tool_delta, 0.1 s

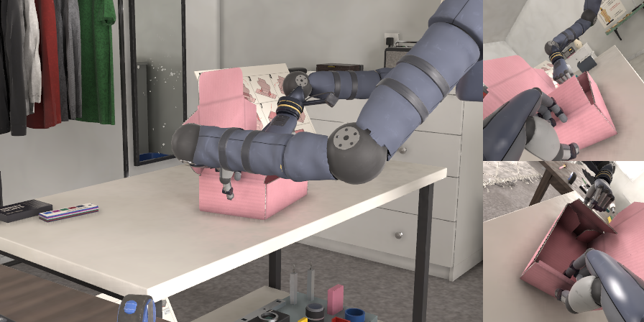R 95 364 1615, -2 100 -1, -50 -1 -86, 0, tips 15 40 123, 17 57 123, 7 46 60, -10 43 56, -22 42 51. L -14 333 1385, 16 85 50, -28 52 -81, 25, tips 15 -13 125, 16 -63 123, 7 -44 74, -10 -40 66, -21 -39 59. Base. Camera 413, 0 21 98, 100 0 0

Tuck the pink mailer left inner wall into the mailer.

R504498520501503499501t505533483i504475487m500499503r500500500l500500500 L499486522484507510509t500496500i498473503m500500500r500500500l500500500
